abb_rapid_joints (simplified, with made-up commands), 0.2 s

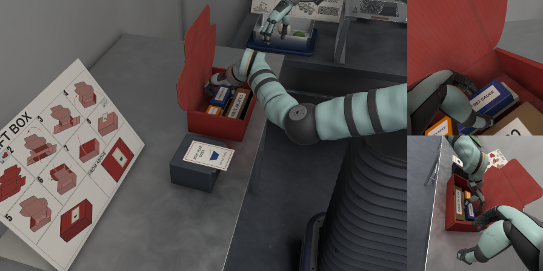R joints 39 71 -24 118 105 -77 19, 460 -237 973, -1 2 -100, 65 76 1, 49, tips 13 9 105, 17 70 105, 3 70 105. L joints 66 14 -58 68 46 -69 90, 595 -77 844, 3 -27 -96, -100 5 -4, 50, tips 13 -6 105, 18 -68 105, 3 -69 105. Torso joints 245. Base. Camera 363 893 1556, 21 -71 -67, -96 -28 -1
T_ROB_R: MoveAbsJ [38.8,71.1,-23.9,117.6,104.9,-76.8,18.5], v10, fine, tool0;
T_ROB_R: g_MoveTo 48.9;
T_ROB_R: Set_thumb [12.8,8.8,104.6];
T_ROB_R: Set_index [17.5,70.2,105.2];
T_ROB_R: Set_middle [3.4,70.4,105.5];
T_ROB_L: MoveAbsJ [66.4,13.6,-58.3,68.4,46.2,-69.1,90.0], v10, fine, tool0;
T_ROB_L: g_MoveTo 49.6;
T_ROB_L: Set_thumb [13.0,-6.5,104.7];
T_ROB_L: Set_index [18.2,-68.3,105.4];
T_ROB_L: Set_middle [3.3,-69.1,105.1];
Set_torso [245.3];
Set_base [0.0,0.0,0.0];

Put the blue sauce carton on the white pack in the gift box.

T_ROB_R: MoveAbsJ [38.1,69.8,-22.6,113.3,105.6,-73.4,20.5], v100, fine, tool0;
T_ROB_R: g_MoveTo 48.7;
T_ROB_R: Set_thumb [12.7,9.2,104.6];
T_ROB_R: Set_index [17.4,70.6,105.2];
T_ROB_R: Set_middle [3.4,70.5,105.5];
T_ROB_L: MoveAbsJ [67.4,15.3,-56.1,74.1,49.4,-75.8,92.2], v200, fine, tool0;
T_ROB_L: g_MoveTo 51.5;
T_ROB_L: Set_thumb [13.0,-5.1,104.2];
T_ROB_L: Set_index [18.1,-68.6,105.4];
T_ROB_L: Set_middle [3.3,-68.5,105.2];
Set_base [0.0,-0.1,0.0];
